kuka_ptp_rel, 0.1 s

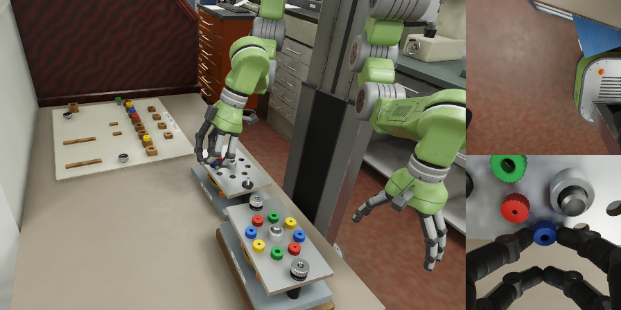R joints -39 11 35 74 113 135 79, 525 72 93, 34 -8 -94, 14 99 -4, 17, tips 18 -15 147, 18 18 147, -18 6 143, -18 -7 143. L joints 44 -21 72 63 116 153 162, 358 467 72, 0 0 -100, 0 -100 0, 126, tips 18 74 147, 18 -74 147, -18 -74 147, -18 74 147. Torso joints 759. Base. Camera 914 590 520, -57 -63 -53, -77 64 7

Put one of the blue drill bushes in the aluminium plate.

R: PTP_REL {A1 0.02, A2 -0.04, A3 0.08, A4 0.02, A5 -0.06, A6 0.09, A7 -0.10}
R: GRIP(18.4)
R: SET_index({index_x 0.0, index_y 1.0, index_z 0.2})
